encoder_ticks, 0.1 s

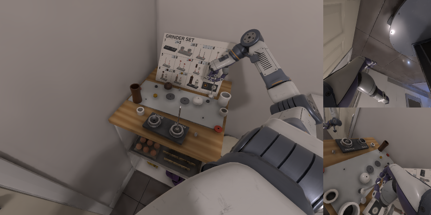R joints -4 70 33 78 98 -98 -65, 401 -598 1007, 0 0 -100, 64 77 0, 0, tips 17 36 106, 19 52 108, 7 44 66, -10 42 59, -21 40 53. L joints 20 33 -83 80 58 -92 70, 118 216 583, -98 2 -21, -19 -46 87, 96, tips 15 12 123, 21 -106 124, 4 -106 125, -13 -107 122, -28 -104 102. Torso joints 702. Base. Head -37 47. Camera 114 -48 1413, 55 -41 -73, -60 -80 0
2003,2842,2421,2930,3166,930,1310,0,17,36,106,19,52,108,7,44,66,-10,42,59,-21,40,53,2271,2427,1108,2962,2707,1002,2843,96,15,12,123,21,-106,124,4,-106,125,-13,-107,122,-28,-104,102,702,0,0,2048,1628,2582

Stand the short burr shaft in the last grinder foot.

2019,2859,2415,2946,3183,917,1333,0,18,40,104,20,49,106,7,45,66,-10,42,58,-21,40,53,2271,2427,1108,2962,2707,1002,2843,96,15,12,123,21,-106,124,4,-106,125,-13,-107,122,-28,-104,102,702,0,0,2048,1627,2582
